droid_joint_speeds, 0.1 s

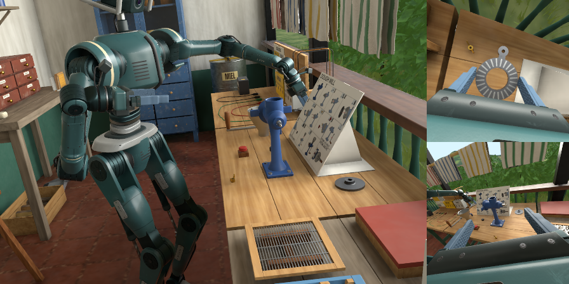R joints 4 31 45 122 -74 89 -36, 380 -324 356, 60 79 -14, 80 -60 1, 110. L joints 78 68 -98 74 -102 48 44, 551 527 99, 41 13 -90, 50 -86 11, 89. Torso joints 438. Base. Camera 1002 -1134 560, -47 82 -33, 88 46 -11

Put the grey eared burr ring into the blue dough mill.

[0.00, 0.00, -0.01, 0.00, 0.00, 0.00, 0.00, 0.00, 0.15, 0.68, 0.25, 0.82, 0.39, 0.14, -0.08, 0.28, 0.000, 0.000, 0.000, 0.00]
